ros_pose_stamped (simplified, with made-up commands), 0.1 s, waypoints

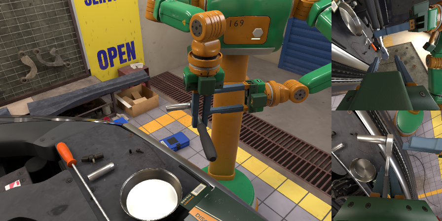R 453 -136 1000, 2 -4 -100, -23 97 -5, 12. L 371 -108 1007, 22 -98 -2, -14 -6 99, 46. Camera 941 -138 1372, -81 -13 -57, -12 99 -5
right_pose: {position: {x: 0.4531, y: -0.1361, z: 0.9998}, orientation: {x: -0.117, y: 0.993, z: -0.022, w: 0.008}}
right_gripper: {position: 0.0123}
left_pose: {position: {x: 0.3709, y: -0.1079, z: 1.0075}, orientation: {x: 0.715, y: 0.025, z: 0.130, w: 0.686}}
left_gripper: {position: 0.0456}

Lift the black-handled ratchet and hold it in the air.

right_pose: {position: {x: 0.4532, y: -0.1365, z: 1.0010}, orientation: {x: -0.117, y: 0.993, z: -0.023, w: 0.008}}
right_gripper: {position: 0.0000}
left_pose: {position: {x: 0.3704, y: -0.1079, z: 1.0076}, orientation: {x: 0.717, y: 0.024, z: 0.130, w: 0.684}}
